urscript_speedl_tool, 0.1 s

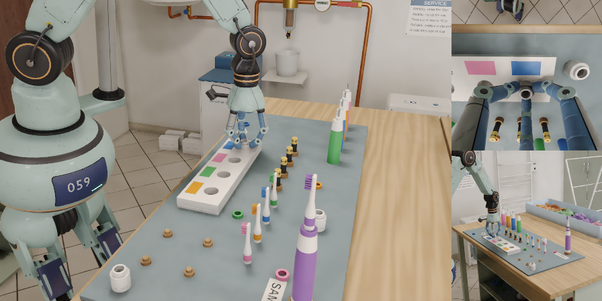R 47 437 962, -1 100 -1, 76 1 65, 24, tips 0 -21 145, 17 10 145, -17 9 145. Base. Camera 486, 0 43 90, 100 0 0

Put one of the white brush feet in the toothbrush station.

speedl(in_tool([0.000, 0.000, -0.005, 0.00, 0.00, 0.00]), a=5)
rq_move(237)
set_thumb([0.000, -0.055, 0.020])
set_index([0.070, 0.035, 0.030])
set_middle([-0.070, 0.040, 0.030])
set_base([0.000, 0.000, 0.00])
